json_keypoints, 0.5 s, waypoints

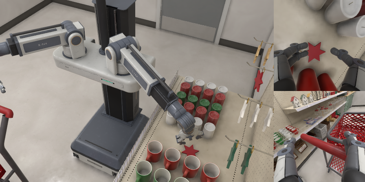R 591 -251 368, 72 63 -29, 63 -77 -13, 126, tips 0 -75 146, 12 74 147, -12 74 147. L 203 650 67, -30 14 -94, -50 82 28, 56, tips 0 37 135, 12 -36 136, -12 -36 136. Camera 996 720 1198, -63 -31 -71, -44 90 0
{"right": {"points": [504.5, -327.5, 402.5, 544.8, -195.3, 377.2, 636.3, -307.6, 358.0], "thumb": [0.0, -74.9, 145.6], "index": [11.5, 73.6, 146.7], "middle": [-11.5, 73.6, 146.7]}, "left": {"points": [239.2, 633.2, 180.2, 183.9, 681.3, 77.9, 221.8, 618.9, 56.4], "thumb": [0.0, 37.1, 134.9], "index": [11.5, -35.8, 136.1], "middle": [-11.5, -36.2, 135.6]}}

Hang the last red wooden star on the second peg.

{"right": {"points": [504.5, -327.6, 402.4, 544.8, -195.4, 377.2, 636.3, -307.7, 358.0]}, "left": {"points": [237.2, 629.3, 182.1, 170.8, 667.3, 82.1, 237.6, 640.2, 56.7], "thumb": [0.0, 37.1, 134.8], "index": [11.5, -35.8, 136.2], "middle": [-11.5, -36.5, 135.6]}}
